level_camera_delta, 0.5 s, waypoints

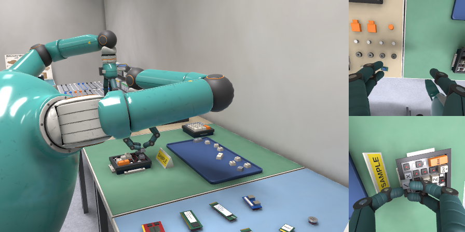R -120 366 951, 1 100 -1, -96 0 -27, 7, tips 0 -14 130, 12 12 131, -12 8 129. L -255 245 1189, 1 100 0, 40 0 -92, 97, tips 0 58 145, 12 -57 146, -12 -57 147. Base. Camera 417, -1 26 97, 100 3 0

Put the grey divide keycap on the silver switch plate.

R491505504500496501493t500503498i500495498m500500500 L500500500500500500501t500501501i500500500m500499500 B500500500
